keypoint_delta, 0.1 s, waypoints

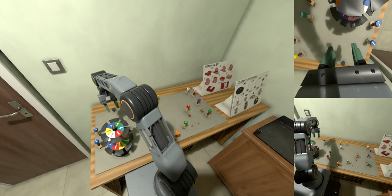R -212 458 427, 22 93 -29, -79 -1 -62, 46. Base. Camera 674, 0 66 75, 100 0 0

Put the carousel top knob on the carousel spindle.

R484519516490505542517506516 B500500500
